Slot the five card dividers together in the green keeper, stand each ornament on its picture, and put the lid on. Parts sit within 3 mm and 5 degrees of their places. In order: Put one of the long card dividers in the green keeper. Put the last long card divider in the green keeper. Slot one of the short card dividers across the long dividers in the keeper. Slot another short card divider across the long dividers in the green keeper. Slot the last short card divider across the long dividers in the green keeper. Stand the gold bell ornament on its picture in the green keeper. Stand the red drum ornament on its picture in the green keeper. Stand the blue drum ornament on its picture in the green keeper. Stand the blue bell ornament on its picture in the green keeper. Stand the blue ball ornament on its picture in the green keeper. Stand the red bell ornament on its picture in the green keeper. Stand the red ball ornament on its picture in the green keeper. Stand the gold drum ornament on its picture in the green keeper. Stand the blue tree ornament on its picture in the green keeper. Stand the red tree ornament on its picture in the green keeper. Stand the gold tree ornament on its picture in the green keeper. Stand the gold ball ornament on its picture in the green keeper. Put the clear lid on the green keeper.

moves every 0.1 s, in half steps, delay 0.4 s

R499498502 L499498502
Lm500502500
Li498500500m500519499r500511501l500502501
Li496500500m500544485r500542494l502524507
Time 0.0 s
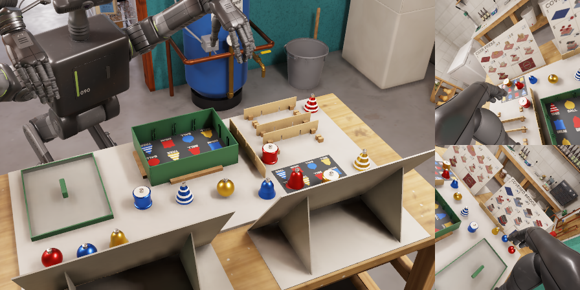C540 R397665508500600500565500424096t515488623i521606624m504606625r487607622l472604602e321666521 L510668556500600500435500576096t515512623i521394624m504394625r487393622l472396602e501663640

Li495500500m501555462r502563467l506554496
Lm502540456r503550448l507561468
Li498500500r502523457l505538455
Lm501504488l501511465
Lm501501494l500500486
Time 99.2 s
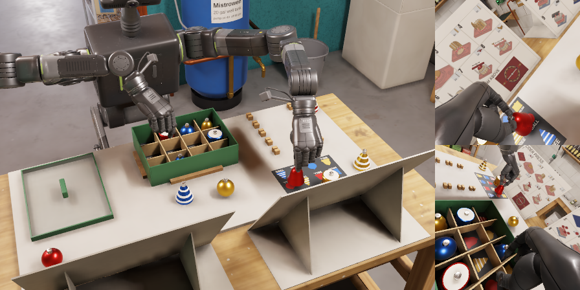C540 R461718526504600498579496438018t515524624i515570626m506544574r490540566l479539560e360671536 L556724505500600496498504600000t515465624i516443626m506457568r491460560l479459554e554688608

R435498398498532499500 L403464552500518500500r499499498e508480532
R433500398500532500500 L396482554500518500500e509486530
R433498398500532500500 L396490554500518500500m500499498r499499499l500500499e508488528
R433498398497532501500 L394496553502518501500e504492518
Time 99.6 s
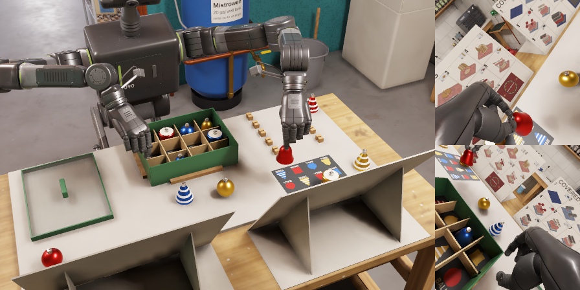C540 R448718505503600497564496423018t515524624i515570626m506544574r490540566l479539560e351674537 L544709511500600495507505600000t515465624i516443626m506456565r491459558l479459552e553681612

R433498398497530501500 L396498554501518503500e502492513
R433498396498530499500 L394500553501518503500e499488510
R433496396500530500500 L393498555500518500500
R435496398497530501500 L393498555500516500500
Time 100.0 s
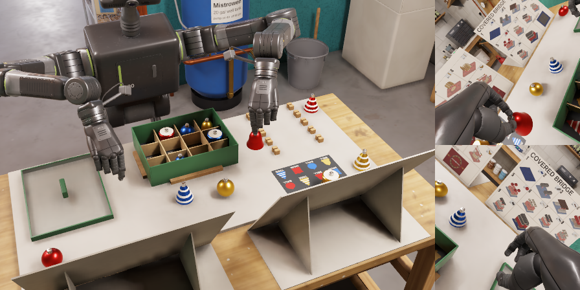C540 R434719485502600497546496411018t515524624i515570626m506544574r490540566l479539560e348677538 L524707521500600495520505598001t515465624i516443626m506455563r490458556l478458551e555678618

R435498398497530501500 L396500554500516500500
R435502398497528501500 L403504550501514503500
R437506399500526500500 L418506543502512501500e487482489
R442512409498522499500 L444510530502508501500
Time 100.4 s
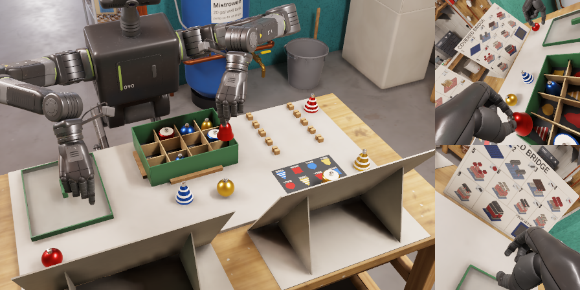C540 R421718464502600497527496404018t515524624i515570626m506544574r490540566l479539560e350679536 L503707531500600495531505595001t515465624i516443626m506455563r490458556l478458551e554676620

R453518425498518499500 L468512519
R471526453497512501500 L489510509499502502500
R487526475497508501500
R498514493 L501498503
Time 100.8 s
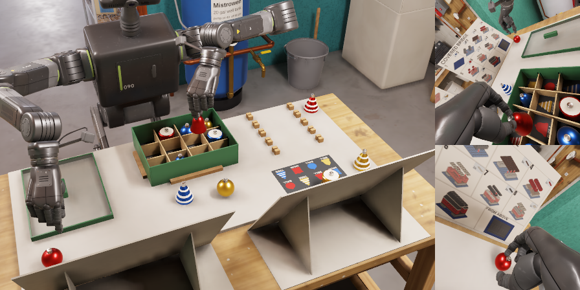C540 R408720444501600497510497401018t515524624i515570626m506544574r490540566l479539560e357682532 L486708539499600496538504592001t515465624i516443626m506455563r490458556l478458551e552673618

R499502502
hold
hold
hold
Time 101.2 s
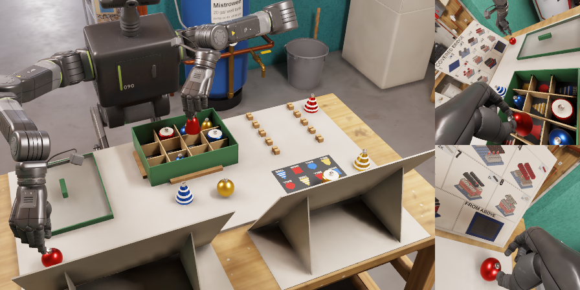C540 R404725437500600496504496400018t515524624i515570626m506544574r490540566l479539560e360685530 L485710540499600496539504592001t515465624i516443626m506455563r490458556l478458551e552673618

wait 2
R503496503 L504500501
hold
R503496503
R501498504
